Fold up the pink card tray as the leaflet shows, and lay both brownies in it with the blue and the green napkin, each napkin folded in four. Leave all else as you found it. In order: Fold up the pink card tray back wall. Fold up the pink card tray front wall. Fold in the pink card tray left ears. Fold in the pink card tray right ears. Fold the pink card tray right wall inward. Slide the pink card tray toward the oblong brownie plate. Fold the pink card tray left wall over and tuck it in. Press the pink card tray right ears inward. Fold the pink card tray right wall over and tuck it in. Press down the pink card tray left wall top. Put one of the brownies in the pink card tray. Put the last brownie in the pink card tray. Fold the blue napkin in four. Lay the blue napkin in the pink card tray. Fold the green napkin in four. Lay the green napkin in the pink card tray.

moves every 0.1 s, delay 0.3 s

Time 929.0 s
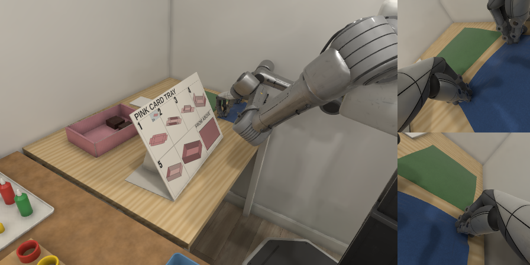C533 R567654574500600500423500563000t518549635i527555636m506553635r489551631e657614507 L545654535500600500567500426000t518453636i526445636m507447635r489449632e552606427

Rt504533484 Lt504467484i495522490
Rt504533484 Lt504467484
Rt504533483 Lt504467484
Rt504533483 Lt504468484
R500499499t504533483 L500499499500500500500t504468484
Rt504533484 Lt504468484
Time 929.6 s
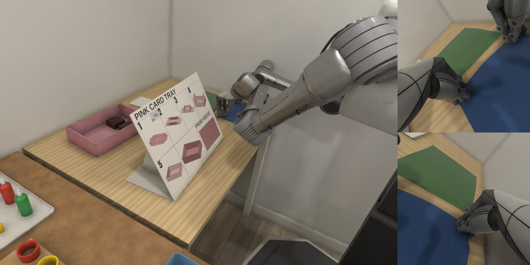C533 R567654574500600500423500563000t518550635i526556636m507552635r489551631e657614507 L545654535500600500567500426000t519449635i525442637m506451633r489449632e552606427

Rt504533484 Lt504468484
Rt504533484 Lt504468484
Rt504533483 Lt504468484
Rt504533483 L500500499t504469484
Rt504533483 Lt504469484
Rt504532483 Lt504469484
Rt504532484 Lt504469484
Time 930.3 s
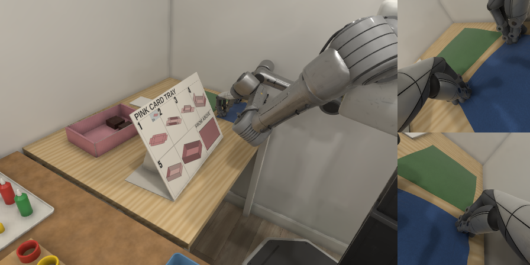C533 R567654574500600500423500563000t519551634i526557636m507552635r489551631e657614507 L545654535500600500567500426000t519448634i525442637m506452633r489449632e552606427

Rt504532484 Lt504469484
Rt504532484 Lt504469484
Rt504532484 Lt504469484
Rt504533484 Lt504469484
Rt504533484 Lt504469484
Rt504533484 Lt504469484
Rt504533483 Lt504469484
Rt504533483 Lt504469484
Rt504533483 Lt504469484
Rt504532483 Lt504469484
Rt504532484 Lt504469484
Rt504532484 Lt504469484
Rt504532484 Lt504469484
Rt504532484 Lt504469484
Rt504532484 Lt504469484
Rt504532484 Lt504469484
Rt504532484 Lt504469484
Rt504532484 Lt504469484
Rt504532484 Lt504469484
Rt504532484 Lt504469484
Rt504532484 Lt504469484
Rt504532484 Lt504469484
Rt504532484 Lt504469484
Rt504532484 Lt504469484
Rt504532484 Lt504469484
Rt504532484 Lt504469484
Rt504532484 Lt504469484
Rt504532484 Lt504469484
Rt504532484 Lt504469484
Rt504532484 Lt504469484
Rt504532484 Lt504469484
Rt504532484 Lt504469484
Rt504532484 Lt504469484
R500497499t502524489i495485493m499496497r500504501 L500497499t502477489i497515494m500499499r500496500
R500494499t501512495i497490496m499497499r500502500 L500495499t501489496i498512496m500499501r500498500
R500492499t499496499i499498498m500503500r500505500 L500492499t499505500i499501499m501493502r500495500
R500492499t499491500i501505500m500507501r500507500 L500491498t498509500i498498499m501491502r500493500
R500494498t498489500i500509501m500508501r500510500 Lt498512500i498495499m501486503r500492500
